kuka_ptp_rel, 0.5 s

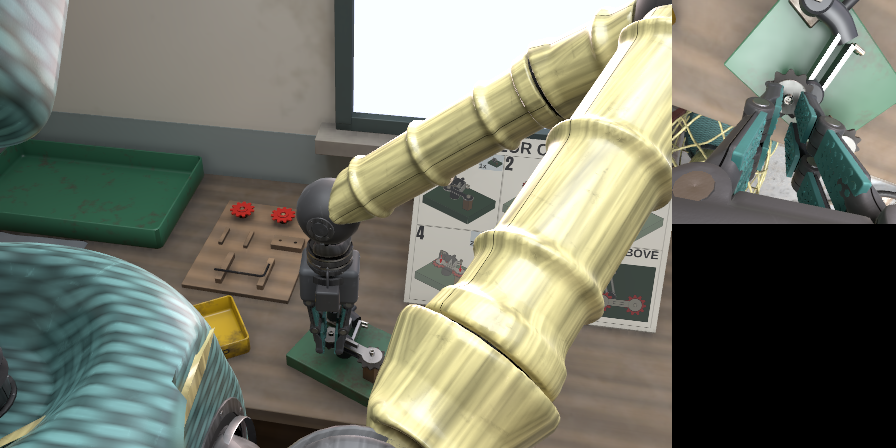R joints 122 32 38 128 -86 -48 -102, 554 -125 95, -1 1 -100, 7 -100 -1, 15. Torso joints 664. Camera -182 -251 897, 77 12 -62, 15 -99 -1

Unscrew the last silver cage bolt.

PTP_REL {A1 0.34, A2 -1.79, A3 -0.44, A4 -0.67, A5 0.84, A6 0.88, A7 30.08}
GRIP(14.1)
